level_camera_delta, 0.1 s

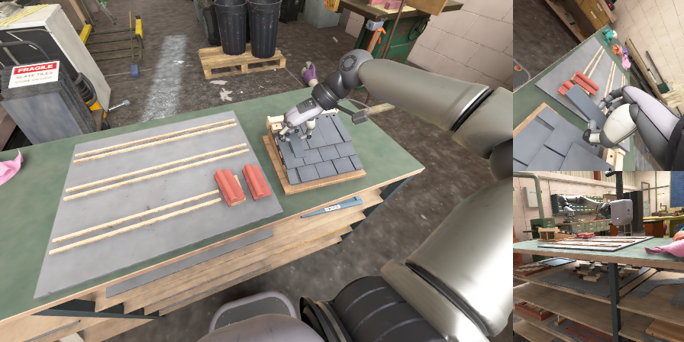R 98 361 379, -3 100 3, -99 -2 -17, 14, tips 14 20 91, 14 56 92, 6 37 53, -8 36 47. Base. Head -14 53. Camera 1346, 0 79 61, 100 0 0

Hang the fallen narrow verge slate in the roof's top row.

R502504507499500500486t501511495i502487494m500500500r500500500 B534474541
